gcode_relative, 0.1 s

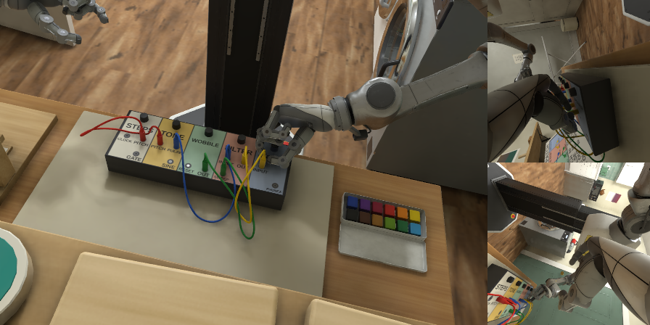R 382 -230 972, 24 90 -35, -97 26 1, 39, tips 13 13 128, 16 89 130, 6 47 80, -11 44 72. L 477 135 832, 77 -44 -47, 49 87 0, 0, tips 18 -40 123, 19 -61 124, 7 -49 68, -11 -47 60. Base. Camera 1006 137 1466, -62 -5 -78, -20 98 10

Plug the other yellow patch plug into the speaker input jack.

T1 G91 G1 X-0.4 Y0.2 Z0.2
T2 G91 G1 X-7.0 Y6.1 Z9.6 A0.0 B0.0 C0.0 S0.2
T2 M100 (thumb) -0.1 1.4 0.0
T2 M100 (index) -0.1 -1.5 0.4
T2 M100 (middle) 0.0 1.0 1.5
T2 M100 (ring) 0.0 1.0 2.0
